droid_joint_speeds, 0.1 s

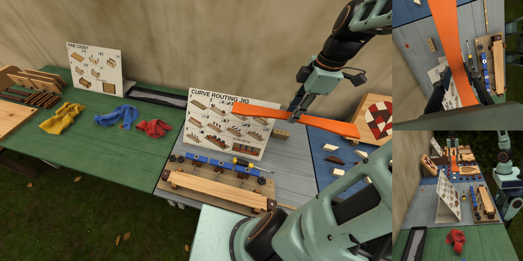R joints 34 10 28 105 -5 65 85, 452 -71 1132, 2 0 -100, -100 0 -2, 40. Torso joints 400. Base. Camera -9 155 1529, 58 16 -79, 27 -96 0

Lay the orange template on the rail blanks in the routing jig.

[0.07, -0.16, -0.04, 0.18, 0.09, -0.04, -0.14, 0.86, 0.000, 0.000, 0.000, 0.00]
